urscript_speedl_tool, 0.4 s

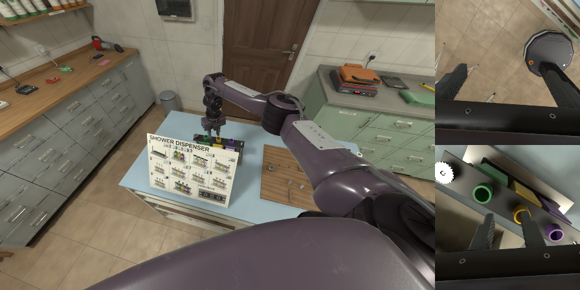R -17 573 515, 0 100 0, 91 0 42, 36. L -541 294 38, 0 100 0, 95 0 30, 110. Base. Head -17 52. Camera 750, 0 79 61, 100 0 0

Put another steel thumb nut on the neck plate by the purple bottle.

speedl(in_tool([-0.001, 0.002, 0.000, 0.00, 0.00, 0.00]), a=5) # right
rq_move(172) # right
speedl(in_tool([-0.001, 0.002, -0.001, 0.00, 0.00, 0.00]), a=5) # left
rq_move(0) # left
set_base([-0.017, -0.026, 0.000])
set_head([0.00, 0.00])
